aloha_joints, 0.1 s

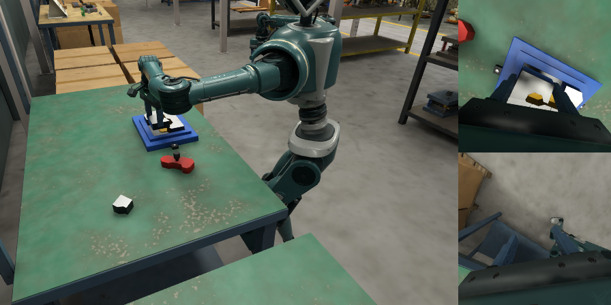R joints 90 95 -86 120 -88 94 -74, 322 -429 138, 0 -1 -100, -99 -16 0, 70. L joints 82 51 -84 96 -96 90 108, 490 265 87, 2 0 -100, 90 -44 1, 73. Torso joints 408. Base. Camera -203 1137 632, 34 -77 -54, -91 -41 1
[1.424, 0.897, -1.458, 1.672, -1.675, 1.568, 1.888, 0.66, 1.579, 1.654, -1.499, 2.102, -1.537, 1.646, -1.285, 0.64, 0.408, 0.000, 0.000, 0.000]

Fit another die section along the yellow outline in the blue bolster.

[1.428, 0.883, -1.461, 1.660, -1.667, 1.588, 1.890, 0.57, 1.579, 1.657, -1.499, 2.103, -1.537, 1.645, -1.286, 0.64, 0.409, 0.000, 0.000, 0.000]
